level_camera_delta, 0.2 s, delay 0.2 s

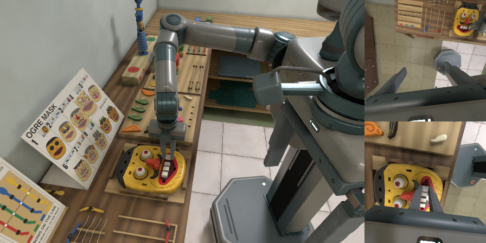R -40 746 605, 0 100 0, 99 0 -15, 21. L 168 327 188, 0 100 0, -11 0 99, 128. Base. Camera 795, 1 68 73, 100 -2 0

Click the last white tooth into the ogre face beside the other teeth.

R500508499500500500490 L500500500500500500500 B500500500
